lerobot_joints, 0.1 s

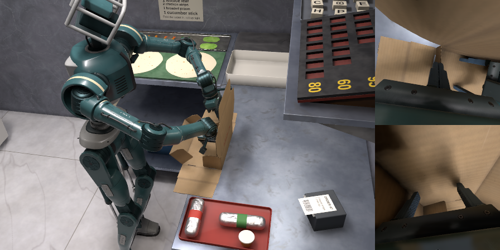R joints 77 20 -107 78 -77 42 -41, 488 19 897, 0 51 -86, -100 0 0, 86. L joints 66 37 -80 103 54 -76 66, 506 115 962, 35 -9 -93, -3 -100 9, 0. Torso joints 492. Base. Camera 768 -1356 2128, -22 75 -62, 97 23 -6
{"right_j1.pos": 77.2, "right_j2.pos": 20.1, "right_j3.pos": -106.7, "right_j4.pos": 78.0, "right_j5.pos": -77.0, "right_j6.pos": 41.9, "right_j7.pos": -41.2, "right_grip.pos": 78, "left_j1.pos": 65.7, "left_j2.pos": 36.5, "left_j3.pos": -79.8, "left_j4.pos": 102.9, "left_j5.pos": 53.6, "left_j6.pos": -76.2, "left_j7.pos": 65.9, "left_grip.pos": 0, "t1.pos": 491.6, "forward.pos": 0.0, "left.pos": 0.0, "turn_left.pos": 0.0}

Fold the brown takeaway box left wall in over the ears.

{"right_j1.pos": 82.3, "right_j2.pos": 23.4, "right_j3.pos": -109.7, "right_j4.pos": 88.9, "right_j5.pos": -81.5, "right_j6.pos": 39.8, "right_j7.pos": -30.0, "right_grip.pos": 56, "left_j1.pos": 65.5, "left_j2.pos": 36.2, "left_j3.pos": -80.2, "left_j4.pos": 102.5, "left_j5.pos": 54.3, "left_j6.pos": -76.5, "left_j7.pos": 65.4, "left_grip.pos": 5, "t1.pos": 490.2, "forward.pos": -0.1, "left.pos": 0.0, "turn_left.pos": 0.0}
